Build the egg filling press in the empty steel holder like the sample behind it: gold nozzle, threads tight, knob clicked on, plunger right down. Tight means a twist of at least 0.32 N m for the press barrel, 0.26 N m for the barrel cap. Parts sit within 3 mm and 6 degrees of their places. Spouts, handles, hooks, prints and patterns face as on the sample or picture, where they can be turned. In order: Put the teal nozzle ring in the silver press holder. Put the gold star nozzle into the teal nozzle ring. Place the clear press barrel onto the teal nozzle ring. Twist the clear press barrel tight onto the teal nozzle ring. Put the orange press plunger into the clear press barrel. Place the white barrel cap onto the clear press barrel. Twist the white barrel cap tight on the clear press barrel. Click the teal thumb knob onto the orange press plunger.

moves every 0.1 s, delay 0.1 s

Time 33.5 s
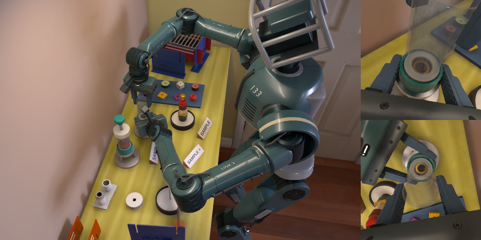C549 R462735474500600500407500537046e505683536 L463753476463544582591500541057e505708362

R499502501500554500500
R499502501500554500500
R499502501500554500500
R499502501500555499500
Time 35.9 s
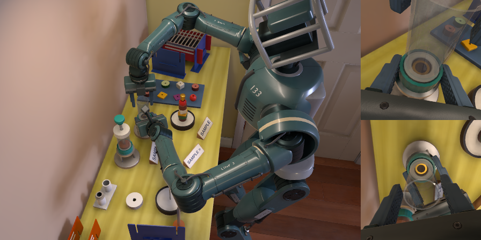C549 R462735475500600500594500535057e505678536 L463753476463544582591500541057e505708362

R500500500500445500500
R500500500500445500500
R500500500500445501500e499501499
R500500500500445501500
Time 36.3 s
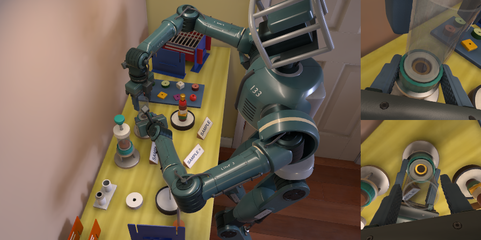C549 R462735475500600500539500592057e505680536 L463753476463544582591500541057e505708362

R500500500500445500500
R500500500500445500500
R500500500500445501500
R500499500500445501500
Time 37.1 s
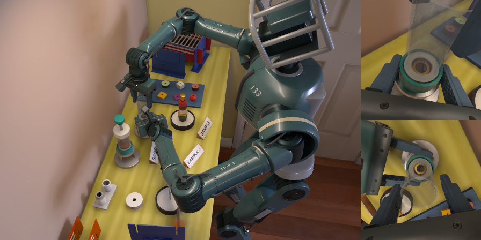C549 R462735475500600500406500533057e505683537 L463753476463544582591500541057e505708362

R500500500500446501500
R500500500500445500500
R500500500500445500500
R500500500500446501500
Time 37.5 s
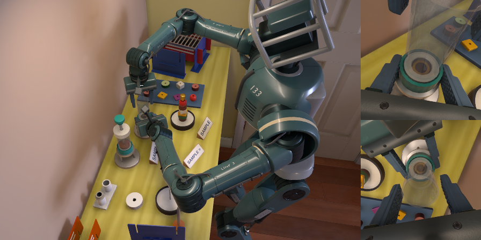C549 R462735475500600500412500453057e504684537 L463753476463544582591500541057e505708362

R500500500500446501500
R500500500500445500500
R500500500500445500500
R500500500500445501500e500499500
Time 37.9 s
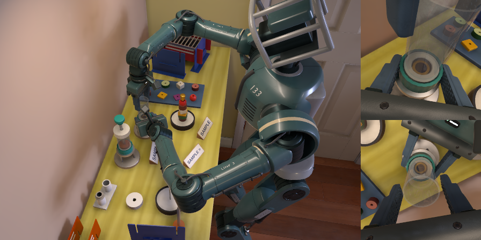C549 R462735475500600500473500404057e504686537 L463753476463544582591500541057e505708362

R500500500500445501500
R500500500501447500500
R500500500501453500500
R500500499500463500500
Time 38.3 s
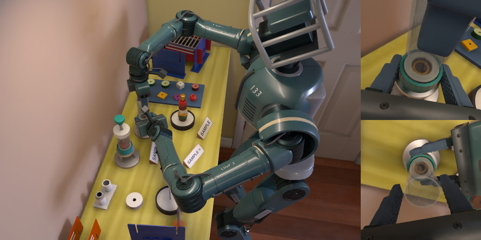C549 R462735475500600500543500410057e504685537 L463753476463544582591500541057e505708362

R500500500500479500500
R500500500500493500500
hold
R500500500500500500484
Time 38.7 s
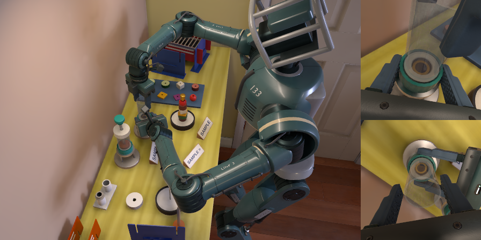C549 R462735475500600500571500430057e504686536 L463753476463544582591500541057e505708362

hold
hold
hold
hold
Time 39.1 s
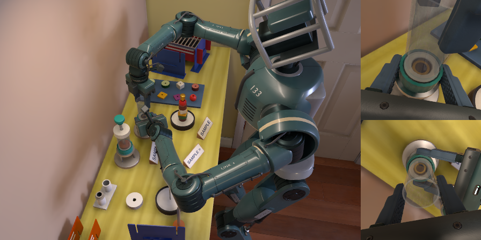C549 R462735474500600500571500430046e504686536 L463753476463544582591500541057e505708363

hold
R499500501500515501494
R499500501500531500500
R499500501500544500500
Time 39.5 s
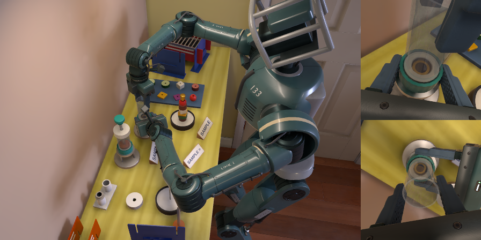C549 R462735474500600500561500420046e504686537 L463753476463544582591500541057e505708363

R499500501500551500500
R500501501500555500500
R499501500500555500500e500494499
R499501500500556500500
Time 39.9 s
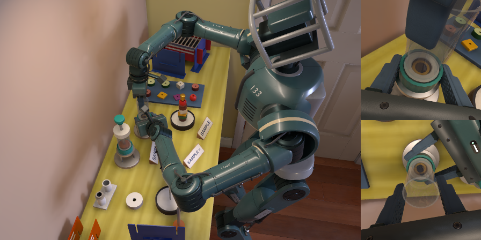C549 R462735474500600500490500400046e504686537 L463753476463544582591500541057e505708363

R499501500500555500500
R500501501500556500500
R499501501500556500500
R499501500500555499500
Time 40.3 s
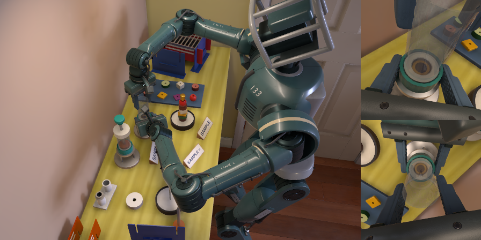C549 R462735474500600500414500448046e504684536 L463753476463544582591500541057e505708363

R499501500500554499500
R500501500499554500500
R500501500499555500500
R499501500499555500500
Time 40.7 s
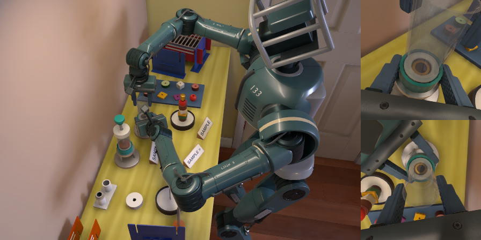C549 R462736475500600500401500517046e504683536 L463753476463545581591500541057e505707363

R499501500500555500500e501494500
R499501500499555500500
R499501500499555500500
R499501500499555500500
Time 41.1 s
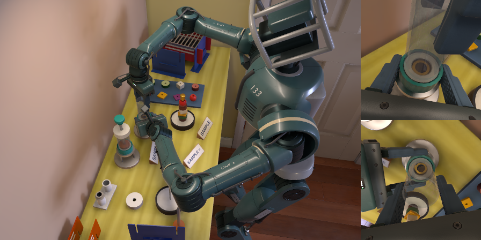C549 R463736475500600501445500583046e505681536 L463753476463545581591500541057e505707363

R499501500500555500500
R499501500500555500500
R499501500500555500500
R499501501499554501500
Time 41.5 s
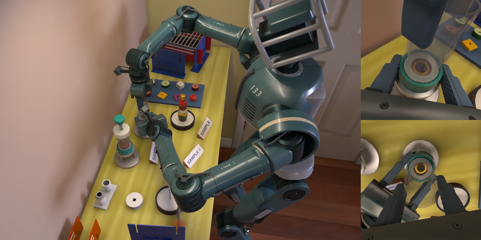C549 R463736474501600501533499594046e505680536 L463753476463544582591500541057e505708363

R499501501500555501500
R499501501500556500500e501493499
R499501500500555500500
R499501500500554500500
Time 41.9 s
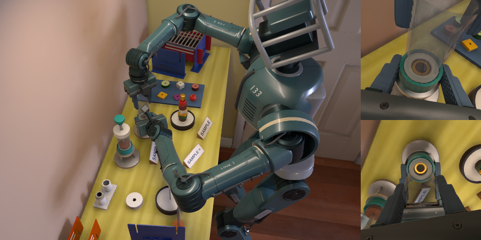C549 R463736474501600500587499549046e505678536 L463753476463544582591500541057e505708363

R499501501500553500500
R499501501500547500500
R499501501500538501511
R499501501500522501500
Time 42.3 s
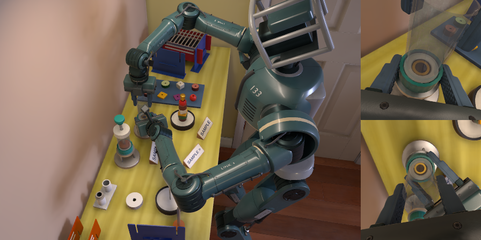C549 R462736474500600500598500479047e506677536 L463753476463544582591500541057e505708363

R500501500500507500500
hold
R500500500500497500500
R500500500500486500500
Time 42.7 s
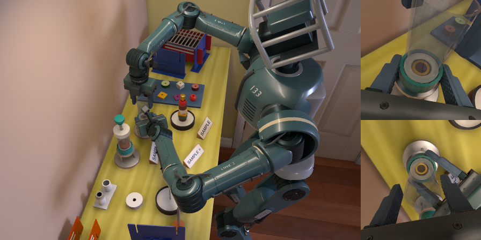C549 R462736475500600500594500467057e506676536 L463753476463544582591500541057e505708362

R500500500500473500500
R500500500500461500500
R500500500500452501500
R500500500500449501500
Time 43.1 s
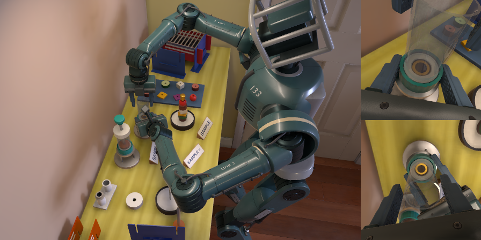C549 R462736475500600500599500512057e505677536 L463753476463544582591500541057e505708362

R500500500500449500500
R500499500500448500500
R500500500500448501500e500499500
R500500500500449501500
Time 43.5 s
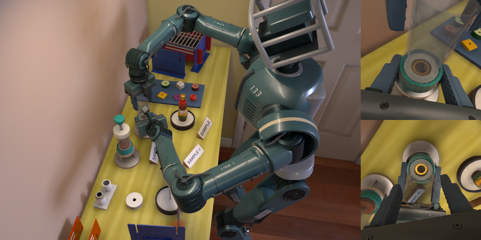C549 R462736475500600500555500583057e505679536 L463753476463544582591500541057e505708362

R500500500500449500500
R500500500500449500500
R500500499500448501500
R500500500500448501500
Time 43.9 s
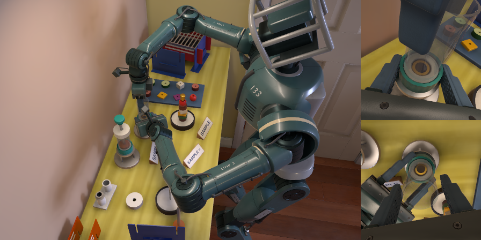C549 R462736475500600500492500600057e505680536 L463753476463544582591500541057e505708362

R500500500500449500500
R500500500500449500500
R500500500500449501500
R500500500500448501500
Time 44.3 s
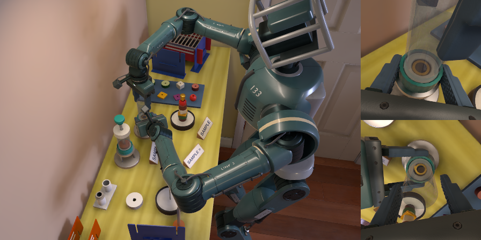C549 R462736475500600500425500566057e505682536 L463753476463544582591500541057e505708362

R500500500500448500500
R500500500500449500500e500500500
R500500500500449500500
R500500500500449501500
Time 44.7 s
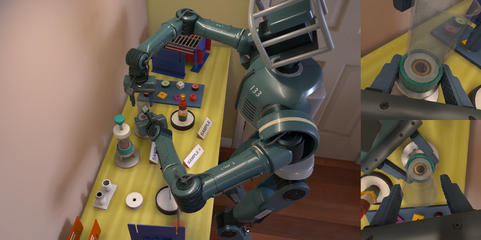C549 R462736475500600500401500486057e505683537 L463753476463544582591500541057e505708362

R500500500500449501500
R500500500500456500500
R500500500500465500500
R500500500500480500500
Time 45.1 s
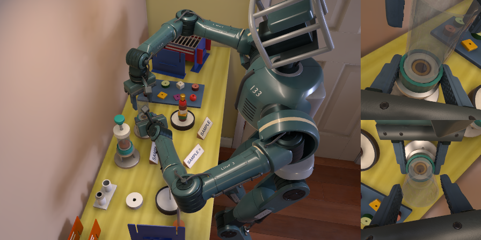C549 R462736475500600500430500428057e504685537 L463753476463544582591500541057e505708362

hold
hold
R500500500500500500483
hold
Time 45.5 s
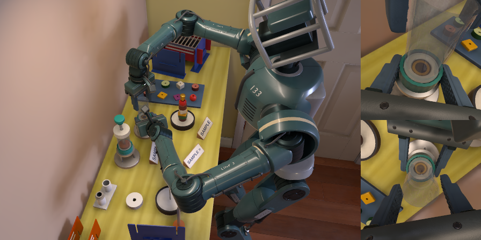C549 R462736475500600500435500424055e504685537 L463753476463544582591500541057e505708362

hold
hold
hold
R500500500500500500493
R500500500500500500504
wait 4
R500500500500515500500
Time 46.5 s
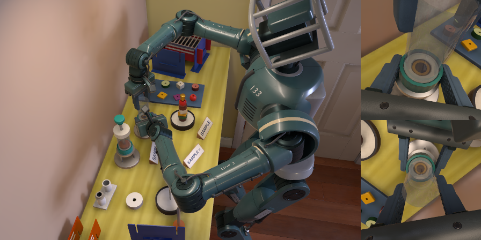C549 R462736475500600500435500424046e504685537 L463753476463544582591500541057e506708362

R500500500500531500500
R500500500500543500500
R500500500500550500500e500495499
R500500499500554500500
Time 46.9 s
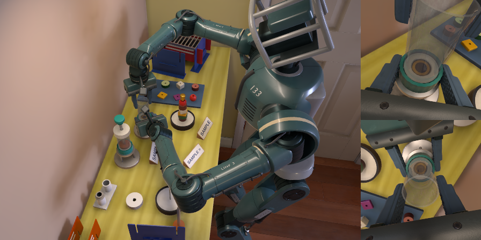C549 R462736475500600500404500473046e505684537 L463753476463544582591500541057e505708362

R500500499500555500500
R500500500500554499500
R499501500500554499500
R499501500500555500500
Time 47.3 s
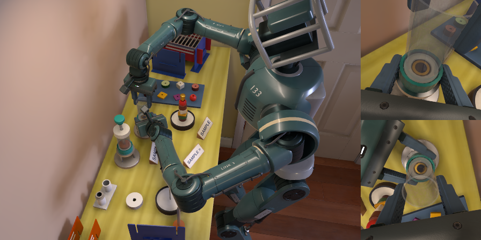C549 R462736475500600500410500543046e505683537 L463753476463544582591499542057e505708362

R499501500500554500500
R499501500499554500500e501496501
R499501500499555500500
R498501500499555500500
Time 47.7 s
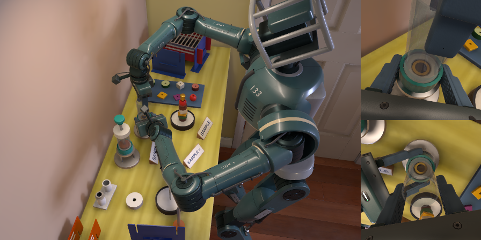C549 R463736474500600500469500595046e505682536 L463753476463545581591500542057e505707363

R498501501500555500500
R498501501499555500500
R498501501499555500500
R498501501500555500500e501493499
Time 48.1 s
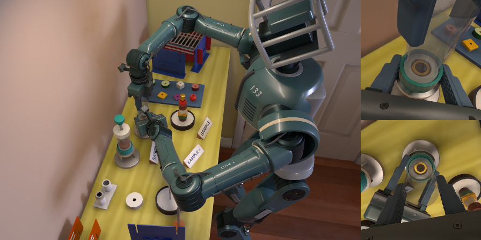C549 R463736474500600500557500582046e505680536 L463753476463545581591500542057e505707363

R498501501500553500500
R499501502500547500500
R499501502499538500500
R499501502500522500500
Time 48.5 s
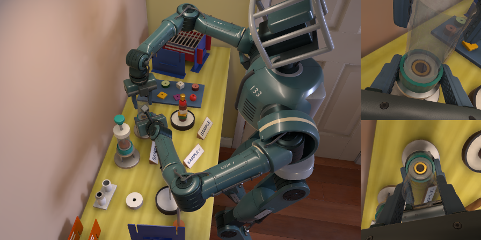C549 R463736474500600500596499529046e505678536 L463753476463545581591500541057e505707363

hold
hold
hold
R498501502499504501511 L499500499501497500521
hold
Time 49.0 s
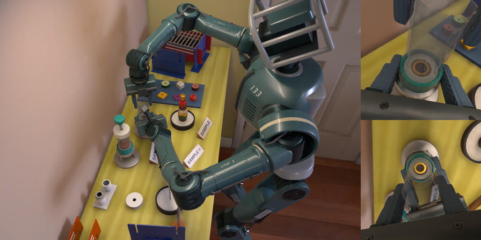C549 R463736474501600500597499524046e505678536 L463753476465545582592500539057e505705363

hold
R500501500500501500500 L500500500
hold
hold
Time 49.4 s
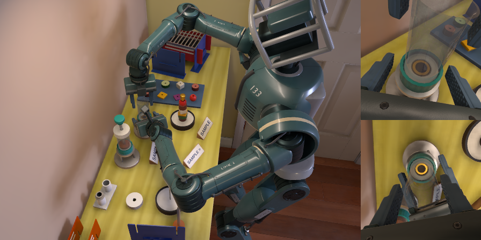C549 R462737475500600500598500521057e505678536 L463753476463544582591500541078e506708362

R500496500 L501498496
R500488500500499500500 L504493489
R500481499499496501500 L507485483499500500500
R500478499497493502500 L509476480498500498500
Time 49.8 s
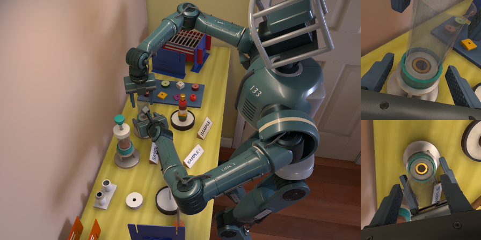C549 R462733475500600500597500523057e506676536 L464751473463544582591500542078e507705358

R500478499496490503500 L509469479495499496500
R500481499495486503500 L509464480493498494500
R500485499494484504500 L513467478491498492460
R500488500493483505500 L517474473489498491460e516430495
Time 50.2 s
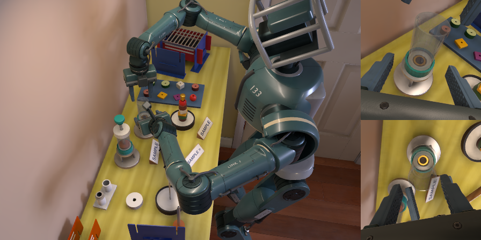C549 R462725474497600494593505536057e507674539 L468739465464551578590498543078e509690353

R501491502494483506521 L522483465488497491460e523439492
R502495505494483506500 L527491459488497491467
R504497506494483507500 L531495454488497490500
R504499508495483507500 L532497453488497490500
